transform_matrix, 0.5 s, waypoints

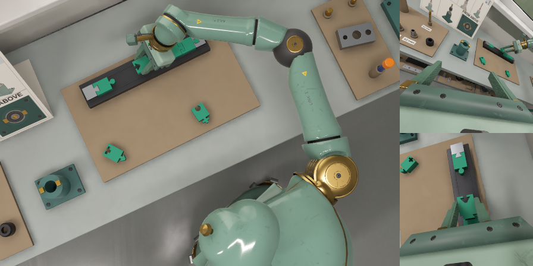R 683 -111 75, 15 52 -84, 96 -27 0, 36. L 366 378 232, 76 -34 -55, -22 -94 27, 110. Base. Camera 308 -3 1363, 9 -7 -99, -68 -73 -1
right matrix: 0.230 0.962 0.148 0.683 0.806 -0.274 0.524 -0.111 0.545 -0.001 -0.839 0.075; gripper: 0.036
left matrix: 0.607 -0.216 0.765 0.366 0.090 -0.937 -0.336 0.378 0.789 0.273 -0.550 0.232; gripper: 0.110
base: 0.000 0.000 0.000

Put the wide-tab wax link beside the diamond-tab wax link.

right matrix: 0.224 0.963 0.151 0.680 0.806 -0.270 0.527 -0.117 0.548 0.004 -0.836 0.063; gripper: 0.026
left matrix: 0.609 -0.217 0.763 0.366 0.090 -0.936 -0.339 0.378 0.788 0.275 -0.551 0.231
base: 0.000 0.000 0.001
